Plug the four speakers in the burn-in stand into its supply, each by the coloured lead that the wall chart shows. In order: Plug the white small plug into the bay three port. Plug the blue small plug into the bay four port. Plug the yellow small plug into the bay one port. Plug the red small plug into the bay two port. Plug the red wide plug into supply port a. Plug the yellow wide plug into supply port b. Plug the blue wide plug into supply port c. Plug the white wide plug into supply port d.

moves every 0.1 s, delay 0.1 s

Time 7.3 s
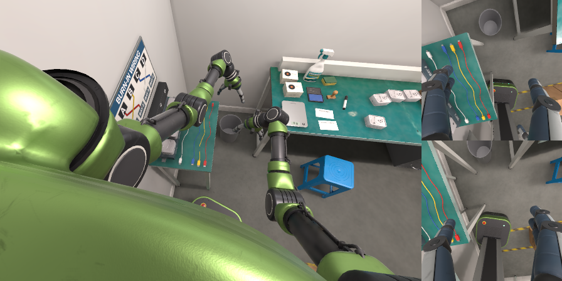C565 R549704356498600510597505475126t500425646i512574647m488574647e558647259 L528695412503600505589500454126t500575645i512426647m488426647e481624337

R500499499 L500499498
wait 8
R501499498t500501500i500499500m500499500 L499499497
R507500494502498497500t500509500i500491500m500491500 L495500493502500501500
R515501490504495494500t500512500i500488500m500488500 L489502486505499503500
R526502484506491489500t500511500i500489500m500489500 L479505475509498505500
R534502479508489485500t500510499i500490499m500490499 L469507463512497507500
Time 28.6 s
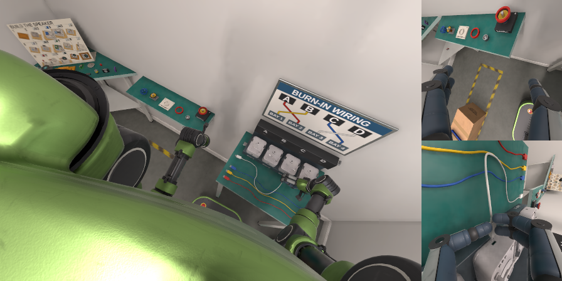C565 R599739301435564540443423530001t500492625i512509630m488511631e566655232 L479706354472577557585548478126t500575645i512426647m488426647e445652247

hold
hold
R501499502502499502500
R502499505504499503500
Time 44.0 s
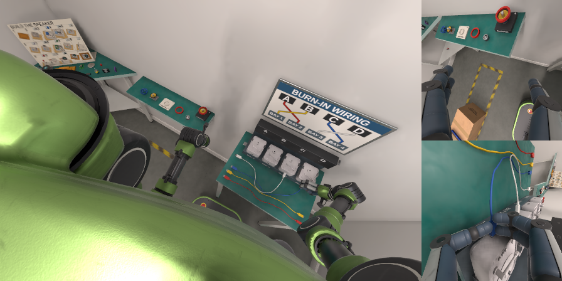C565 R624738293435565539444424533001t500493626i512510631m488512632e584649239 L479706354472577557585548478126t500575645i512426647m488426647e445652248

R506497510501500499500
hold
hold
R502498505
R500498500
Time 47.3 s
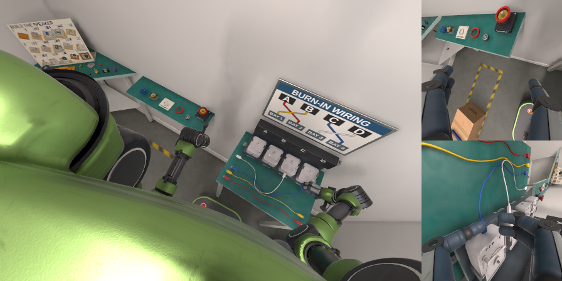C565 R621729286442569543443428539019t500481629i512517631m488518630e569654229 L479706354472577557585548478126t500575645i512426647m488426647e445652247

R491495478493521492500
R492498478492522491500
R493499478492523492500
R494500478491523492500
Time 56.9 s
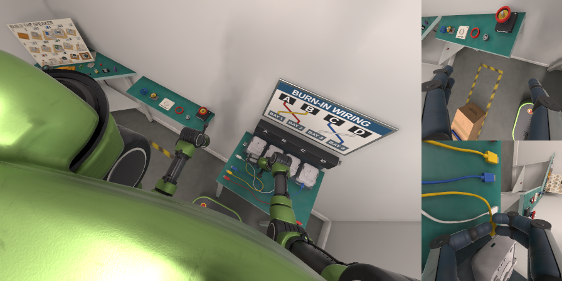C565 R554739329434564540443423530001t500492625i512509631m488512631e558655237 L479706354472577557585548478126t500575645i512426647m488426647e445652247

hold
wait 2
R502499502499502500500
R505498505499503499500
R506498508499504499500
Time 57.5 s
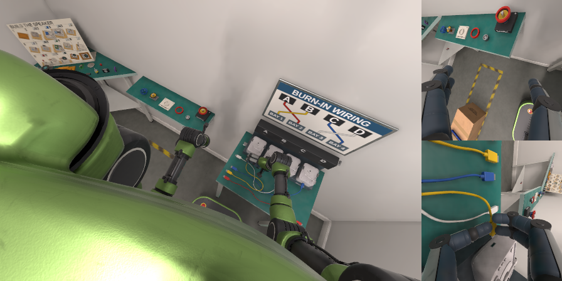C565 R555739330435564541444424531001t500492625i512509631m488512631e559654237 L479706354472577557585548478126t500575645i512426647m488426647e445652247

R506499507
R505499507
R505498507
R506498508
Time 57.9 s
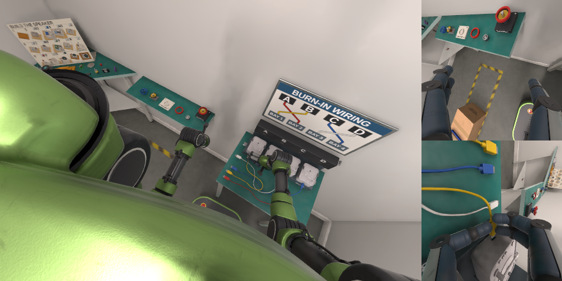C565 R557739333436565541444424533001t500492625i512509631m488512631e559654240 L479706354472577557585548478126t500575645i512426647m488426647e445652247

R506497509
R507497511
R507497512
R507497512
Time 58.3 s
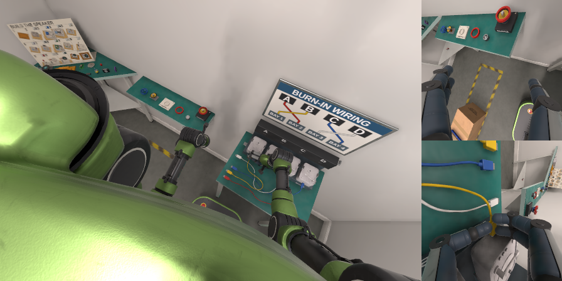C565 R558739335436565541444424533001t500492625i512509631m488512631e561653243 L479706354472577557585548478126t500575645i512426647m488426647e446652248

hold
hold
hold
R502498504
R500498500
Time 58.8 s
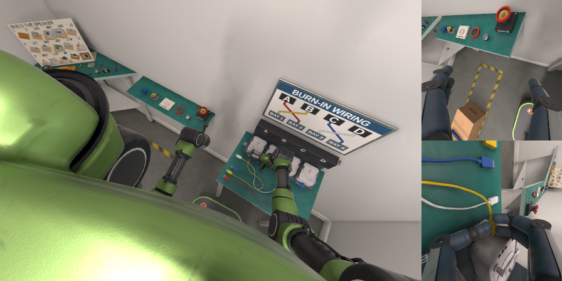C565 R558739335436565541444424533001t500492625i512509631m488512631e561653244 L479706354472577557585548478126t500575645i512426647m488426647e446652248

R499499498
R498499497
hold
hold
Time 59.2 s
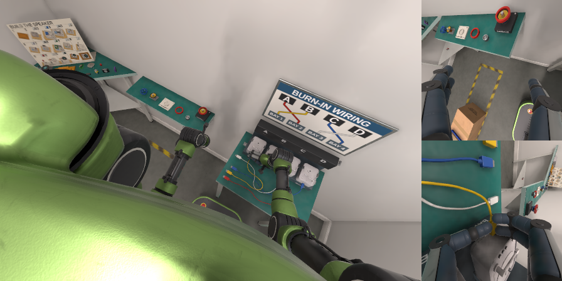C565 R557739334437565542444424533001t500492625i512509631m488512631e560654241 L479706354472577557585548478126t500575645i512426647m488426647e445652247

hold
R499499497t500509496i500490494m500489493
Rt500501500i500497497m500495496
Rt500493503i500505499m500503498
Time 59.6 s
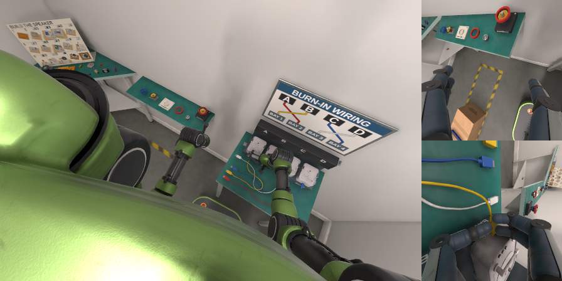C565 R557738334437565542444424533001t500492626i512509631m488512632e560654241 L479706354472577557585548478126t500575645i512426647m488426647e445652246

Rt500489504i500508500m500506499
Rt500489504i500509501m500506499
Ri500506501
Rt500498500i500502500m500501500
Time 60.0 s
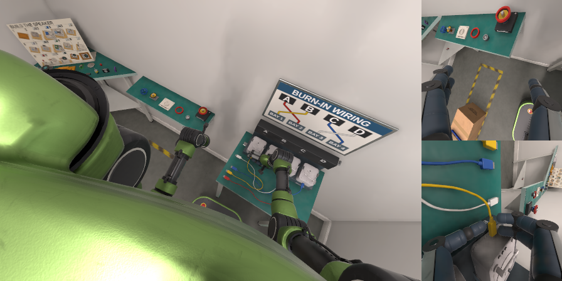C565 R557738334437565542444424533019t500481630i512517631m488518630e560654241 L479706354472577557585548478126t500575645i512426647m488426647e445652247

hold
R500498499t500501500
R501495498
R500488495
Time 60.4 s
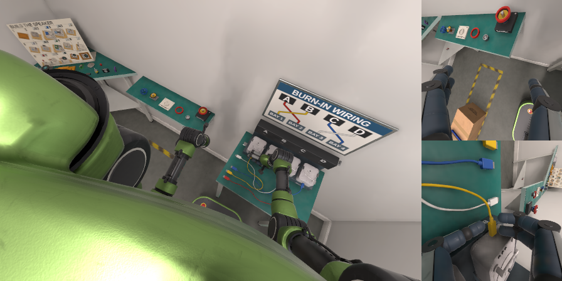C565 R557738333437565542444424533019t500481629i512517630m488517630e560654240 L479706354472577557585548478126t500575645i512426647m488426647e445652247

R499480491
R499474485501503499500
R501474477503507498500
R506480468504512495500
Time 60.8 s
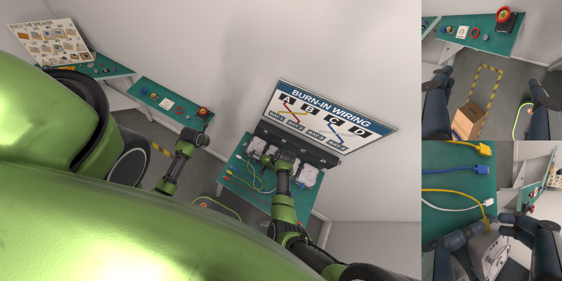C565 R557731330439565544444425534019t500481630i512517630m488517630e557655232 L479706354472577557585548478126t500575645i512426647m488426647e445652247

R514487460506516493500
R521493455506520492500
R526497453506522492500
R528499454505524492500
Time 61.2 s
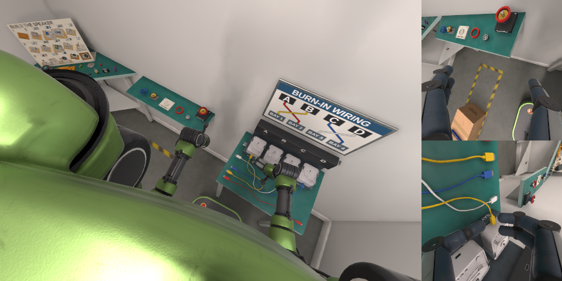C565 R564728317455567559445427541019t500481630i512517630m488517630e551656213 L479706354472577557585548478126t500575645i512426647m488426647e445652247

R529500456504524492500
R530501457502525493500
R530502457500525493500
R530502458497525494500
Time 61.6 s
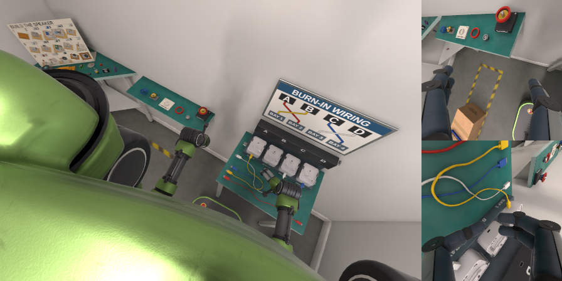C565 R576728301482568571454430555019t500481630i512517630m488517630e543653198 L479706354472577557585548478126t500575645i512426647m488426647e445652247

R530502459495524494500
R530501460493524495500
R529501461492524496500
R528501462490523498500
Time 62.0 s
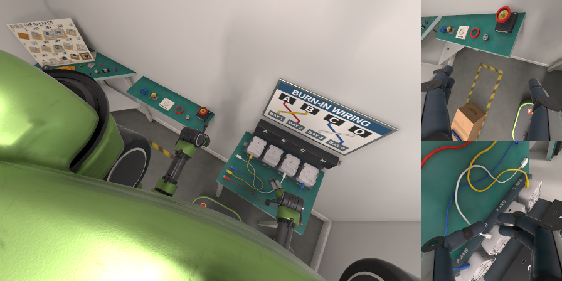C565 R586729288504574567468437571019t500481630i512517630m488517630e538650192 L479706354472577557585548478126t500575645i512426647m488426647e445652247

R528501463488523499500
R528501464487522501500
R527501465486522502500
R527501467485521503500
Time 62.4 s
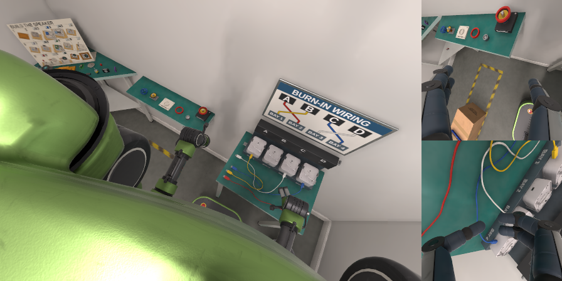C565 R596729276519583553488448585019t500481630i512517630m488517630e535650193 L479706354472577557585548478126t500575645i512426647m488426647e445652247

R526501468484520504500
R526504468484520505500
R524508468484519507500
R523512467484519508500
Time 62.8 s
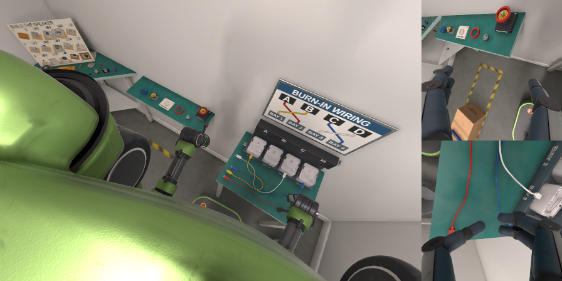C565 R604731264523592533511464593019t500481630i512517630m488517630e536652201 L479706354472577557585548478126t500575645i512426647m488426647e445652247

R522516467484518509500
R521518466485518510500
R521518466485517511500
R518516471487515510500
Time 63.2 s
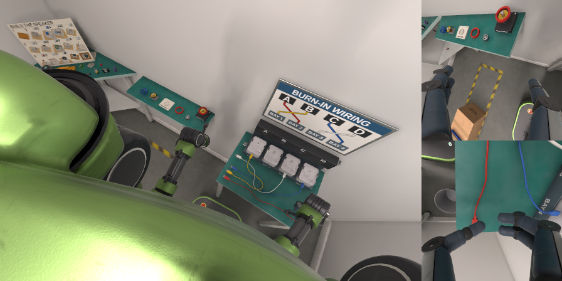C565 R611737253516598513533482593019t500481630i512517630m488517630e541655210 L479706354472577557585548478126t500575645i512426647m488426647e445652247

R513512478490511508500
R508508486494507505500
R504504491496504503500
R502502495
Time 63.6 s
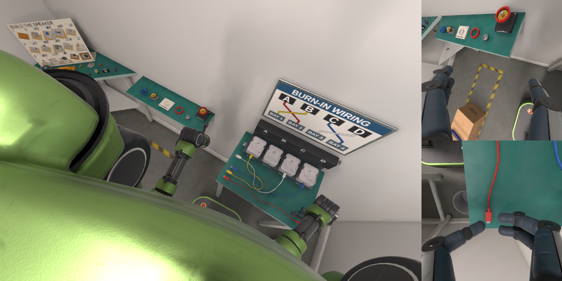C565 R614740248511599504541491591019t500481630i512517630m488517630e546656216 L479706354472577557585548478126t500575645i512426647m488426647e445652247

R500501497499501501500
R500500499
hold
hold
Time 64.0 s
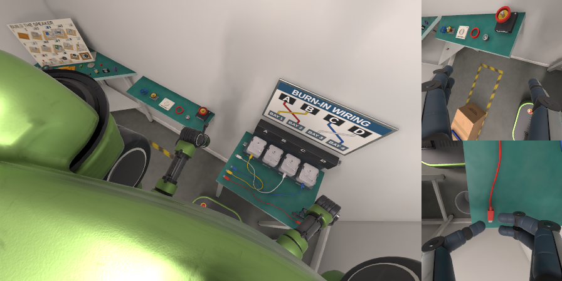C565 R614740248510599504542492590019t500481630i512517630m488517630e547656216 L479706354472577557585548478126t500575645i512426647m488426647e445652247

hold
hold
hold
R500500501
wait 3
R499499499
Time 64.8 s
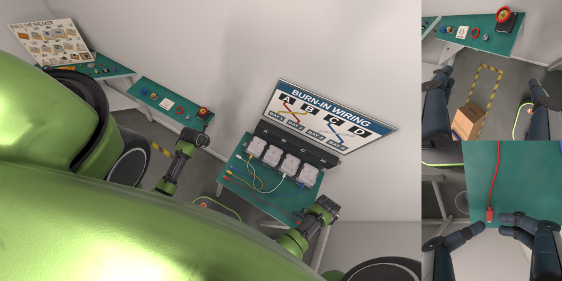C565 R614740248510599504542492591019t500481630i512517630m488517630e548656217 L479706354472577557585548478126t500575645i512426647m488426647e445652247

hold
R499502499499501502500
R500506499498501504500
R501513499496501508500
R502520499495501512500
R502524499495502512500
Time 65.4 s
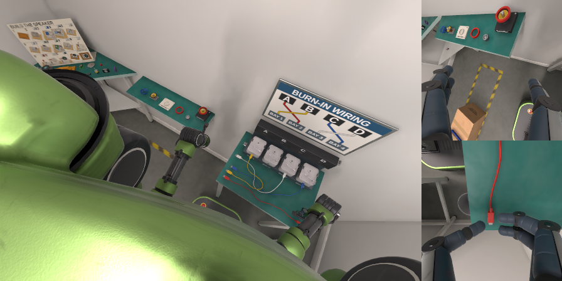C565 R614745248501600499543500590019t500481630i512517630m488517630e553656220 L479706354472577557585548478126t500575645i512426647m488426647e445652247

R501522499496502509500
R500517499498501505500
R499512499
hold
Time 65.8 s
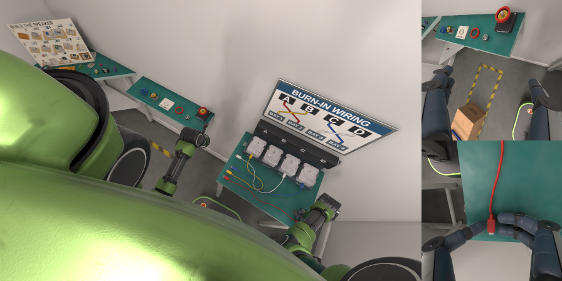C565 R614751247495600497544505589019t500481630i512517630m488517630e560656224 L479706354472577557585548478126t500575645i512426647m488426647e445652247

R499503499
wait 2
Rm500500501
hold
Rt500504500i500496500m500497501
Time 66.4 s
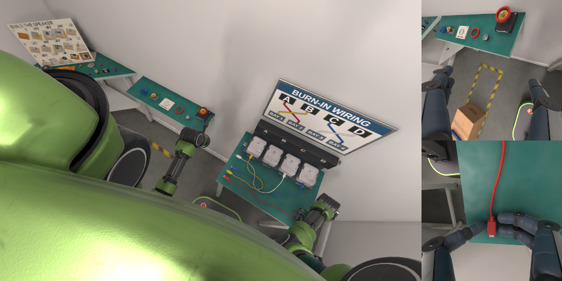C565 R614751248495600497544505590019t500482629i512517630m488517630e561656225 L479706354472577557585548478126t500575645i512426647m488426647e445652247

Ri500495500m500496500
Rt500505500i500495500m500496500
Rt500504500i500495500m500496500
Rt500504501i500495500m500496501
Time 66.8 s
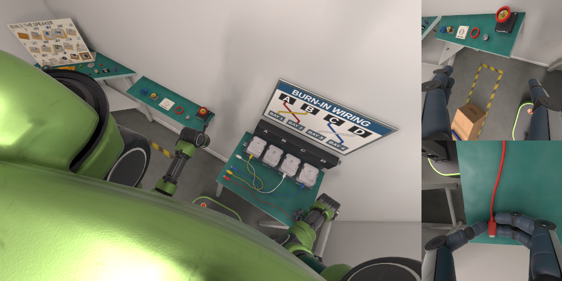C565 R614751247495600497544505589009t500486629i512512630m488513630e561656225 L479706354472577557585548478126t500575645i512426647m488426647e445652247

Rt500499501i500498500m500501501
Rt500505497i500497498m500497498
Rt500511493i500493495m500493496
Rt500515489i500489493m500489494
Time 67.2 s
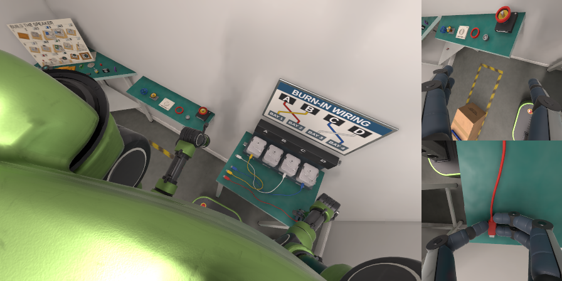C565 R614751247495600497544505589006t500488628i512510630m488512629e561656225 L479706354472577557585548478126t500575645i512426647m488426647e445652247

Ri500489494
Rt500513492
Rt500512493
hold
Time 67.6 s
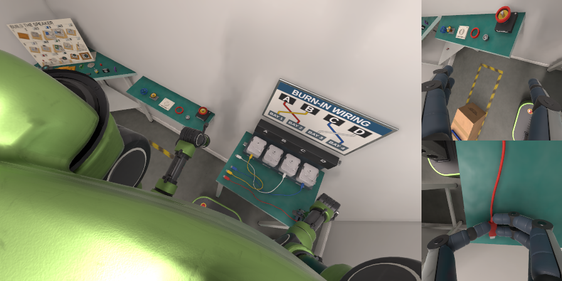C565 R614751248495600497544505589004t500490626i512510629m488513630e561656225 L479706354472577557585548478126t500575645i512426647m488426647e445652247

R500499499
R500496500
R500491502501498499500
R500487505503496497500
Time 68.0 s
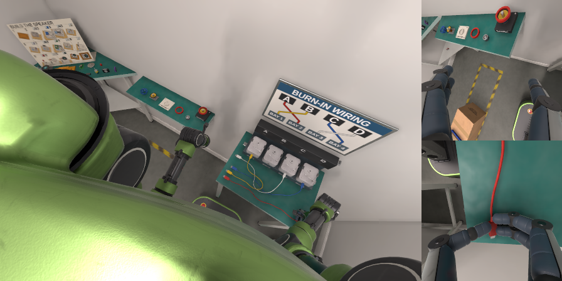C565 R614750248495600497544505590001t500492625i512510630m488512630e560656224 L479706354472577557585548478126t500575645i512426647m488426647e445652247

R502484511506492494500i500489494m500488494
R503482517509489490500
R505481522511486488500
R505481524513484487500
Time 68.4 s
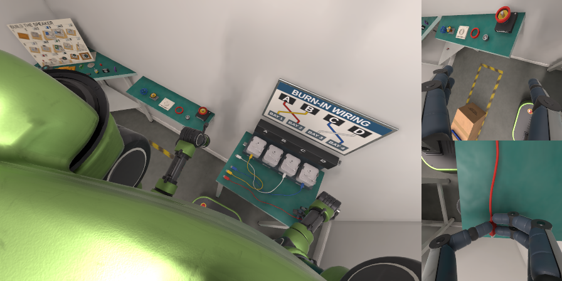C565 R616745253504600505534494594001t500492625i512509630m488512631e554656221 L479706354472577557585548478126t500575645i512426647m488426647e445652247

R506481526514483487500
R506481527514482488500
R506481527514482489500
R507481527514481489500
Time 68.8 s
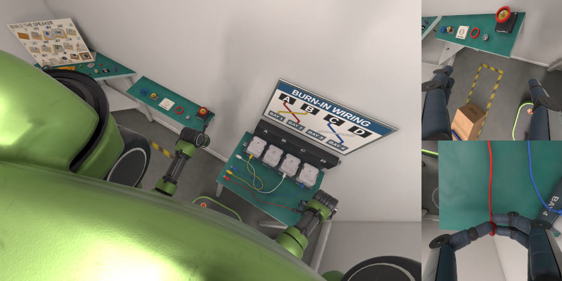C565 R618739262514596522513476596001t500492625i512509630m488512631e547656216 L479706354472577557585548478126t500575645i512426647m488426647e445652247

R507481528514480490500
R505482528514480491500
R498484528514479493500
R488488526514479494500
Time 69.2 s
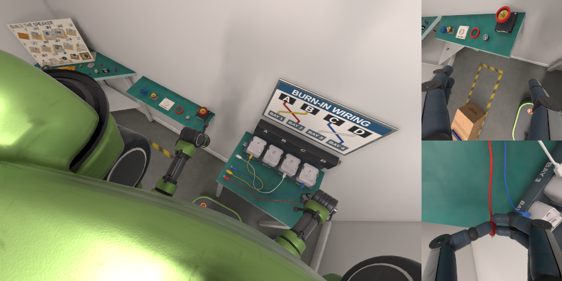C565 R620733272517590541488461591001t500492625i512509630m488512631e544655212 L479706354472577557585548478126t500575645i512426647m488426647e445652247

R478492525513478496500
R469495523513478498500
R464497523512478500500
R462498523511477502500
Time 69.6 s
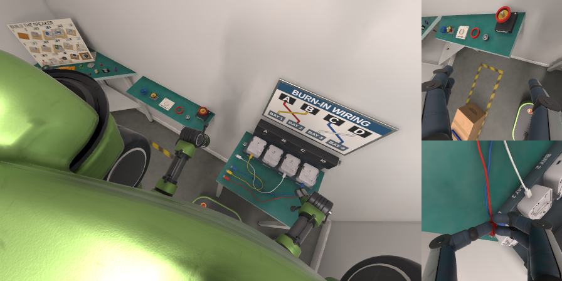C565 R610730282505582558463448577001t500492625i512509630m488512631e539654208 L479706354472577557585548478126t500575645i512426647m488426647e445652247

R462498524510477503500
R462498524509477505500
R462497525507477507500
R461497525506476508500
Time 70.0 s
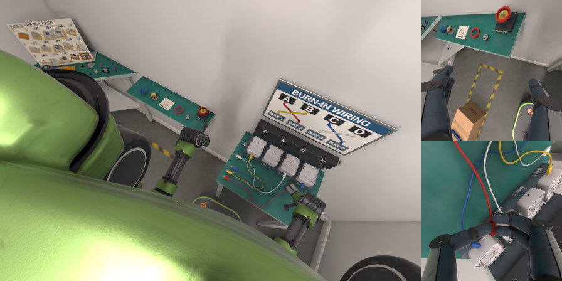C565 R598730289488576563449440562001t500492625i512509630m488512631e539654205 L479706354472577557585548478126t500575645i512426647m488426647e445652247

R461497526504476510500
R462498526503476511500
R464501528501477512500
R468505529499477512500
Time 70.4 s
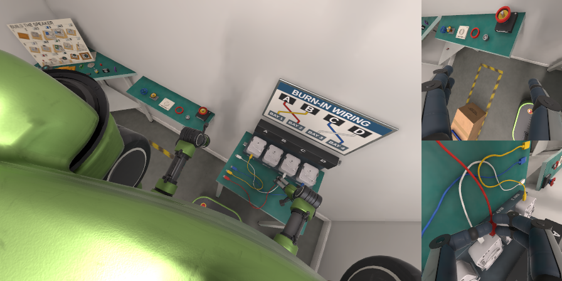C565 R585729298462571559442432545001t500492625i512509630m488512631e544655208 L479706354472577557585548478126t500575645i512426647m488426647e445652247

R476513531498478512500
R483519533497479512500
R490520531497483510500
R494517527497487508500
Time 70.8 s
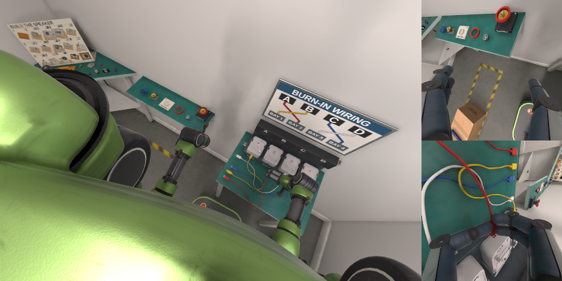C565 R578734308440566546442425533001t500492625i512509630m488512631e554656222 L479706354472577557585548478126t500575645i512426647m488426647e445652247

R497512521
R498508516
R498505511
R499503507500500500500
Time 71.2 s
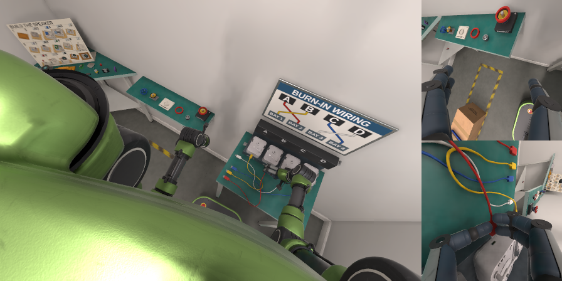C565 R577738314435564541443423530001t500492625i512509630m488512631e560655230 L479706354472577557585548478126t500575645i512426647m488426647e445652247

hold
R500501502
hold
hold
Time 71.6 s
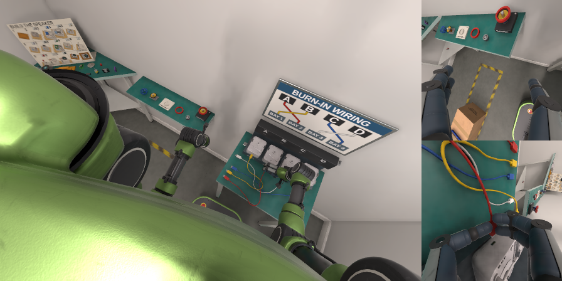C565 R577739316435564541443423530001t500492625i512509630m488512631e561655231 L479706354472577557585548478126t500575645i512426647m488426647e445652247

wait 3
R500499498
hold
R499499498
hold
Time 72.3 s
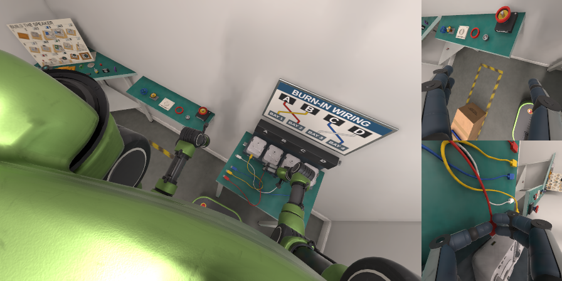C565 R577739316435564541443423530001t500492625i512509630m488512631e560655231 L479706354472577557585548478126t500575645i512426647m488426647e445652247

hold
hold
R502499503
R504499506499501499500
R505499508
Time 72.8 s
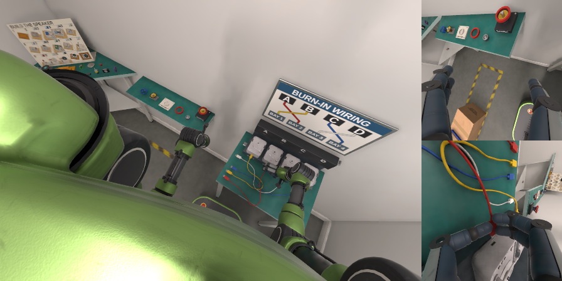C565 R577739316435564541443424531001t500492625i512509630m488512631e561655232 L479706354472577557585548478126t500575645i512426647m488426647e445652247

R505499508
R505499508500501500500
R505499508
R505498508
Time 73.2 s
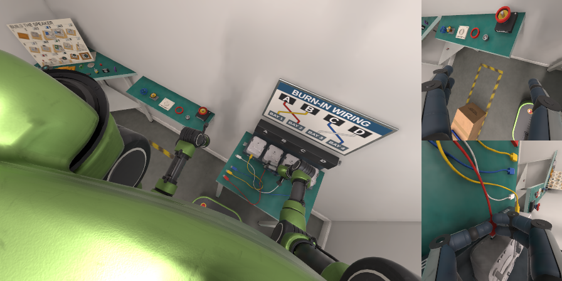C565 R579739319436565541443424532001t500492625i512509630m488512631e562655234 L479706354472577557585548478126t500575645i512426647m488426647e445652247

R506497509
R507497511
R508497512
hold
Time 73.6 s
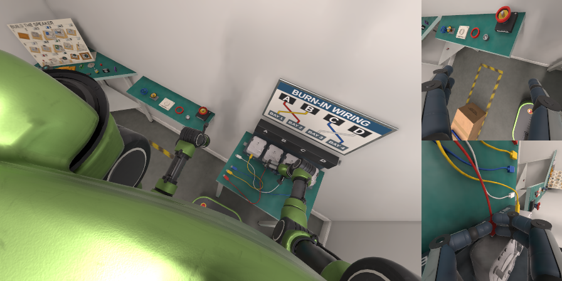C565 R580738321436565541444424532001t500492625i512509630m488512631e564654238 L479706354472577557585548478126t500575645i512426647m488426647e445652248

hold
R505497508
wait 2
R502498504
R500498500
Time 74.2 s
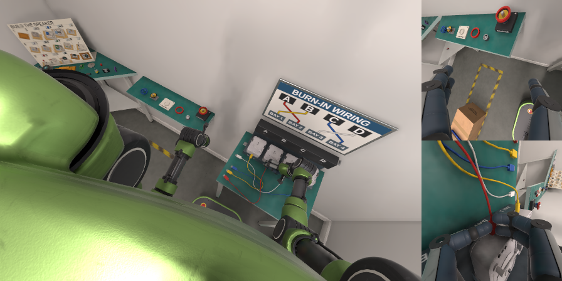C565 R580739321435565540444424532001t500492625i512509630m488512631e565654238 L479706354472577557585548478126t500575645i512426647m488426647e445652248

R499499498
R499499497
hold
hold
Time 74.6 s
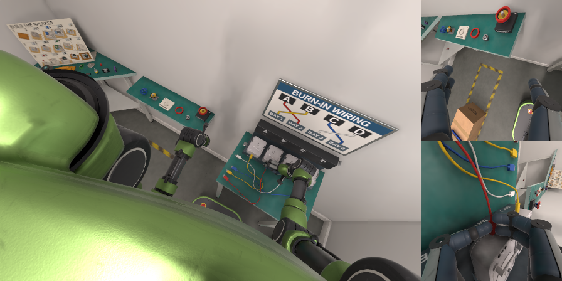C565 R580738320436565541443424532001t500492625i512509630m488512631e563654235 L479706354472577557585548478126t500575645i512426647m488426647e445652247

hold
hold
R500499499
hold
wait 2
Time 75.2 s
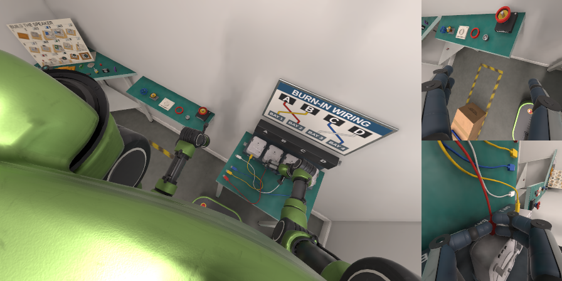C565 R580738320436565541443424532001t500492625i512509630m488512632e563654236 L479706354472577557585548478126t500575645i512426647m488426647e445652247

Rt500511494i500488493m500487492
Rt500507497i500492495m500491494
Rt500497501i500502498m500500497
Rt500488504i500510500m500507499
Rt500486504i500511500m500509499
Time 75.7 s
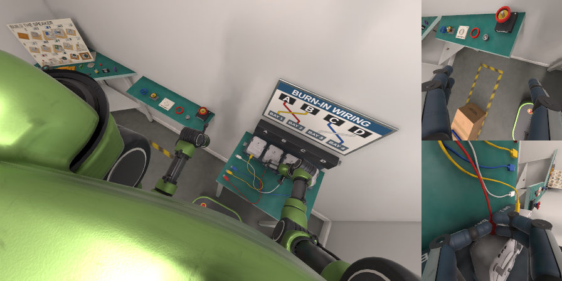C565 R580738320436565541443424532011t500486628i512514630m488515630e563654236 L479706354472577557585548478126t500575645i512426647m488426647e445652247

Rt500486504
Rt500494501m500504500
Rt500499500
hold
R499498498
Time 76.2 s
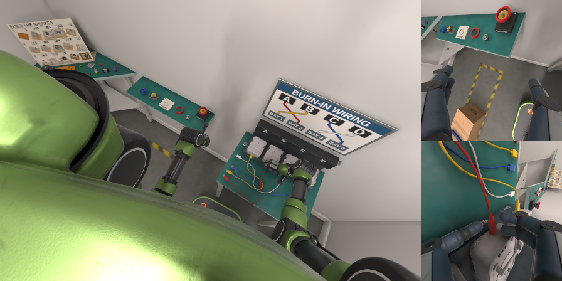C565 R580738320436565541443424532026t500478630i512520631m488521631e563654236 L479706354472577557585548478126t500575645i512426647m488426647e445652247

R499495497
R498489494
R497482493500500499500
R493476491501498498500
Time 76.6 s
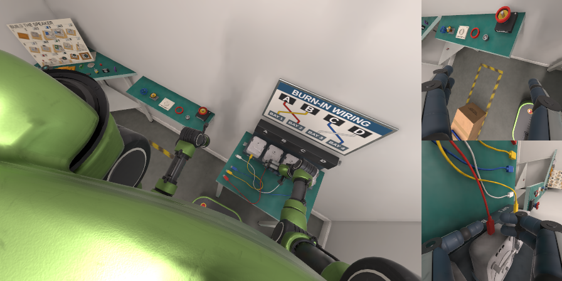C565 R579736319436565541443424532025t500478630i512520631m488521631e562655233 L479706354472577557585548478126t500575645i512426647m488426647e445652247

R487473490502495496500
R480475489504492493500
R475480489505488490500
R472486488507486487500
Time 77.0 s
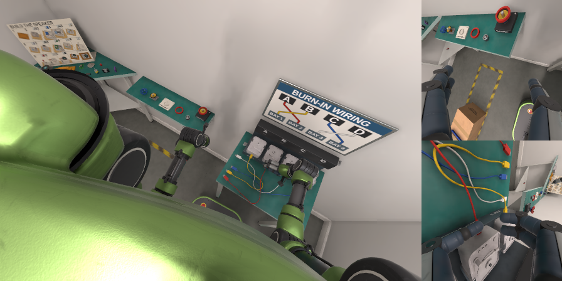C565 R574728316438569538436428525025t500478630i512520631m488521631e556656225 L479706354472577557585548478126t500575645i512426647m488426647e445652247

R470491489508484485500
R469495488509483484500
R469498489509483483500
R469500488509483483500
